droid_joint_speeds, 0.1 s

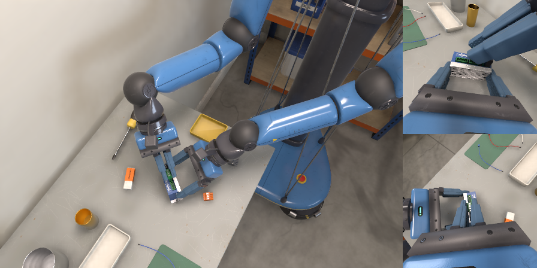R joints 19 7 97 35 -89 115, 546 -240 94, 39 48 -79, 77 -64 0, 11. L joints -46 17 65 -12 -27 -165, 536 -227 39, 64 -53 -56, -63 -77 1, 80. Torso joints 757. Camera 740 -38 812, -41 -23 -89, -49 87 0

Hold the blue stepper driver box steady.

[0.00, 0.00, 0.00, 0.00, 0.00, 0.00, 1.00, 0.01, 0.00, -0.01, 0.00, 0.02, 0.00, 0.26, 0.000]
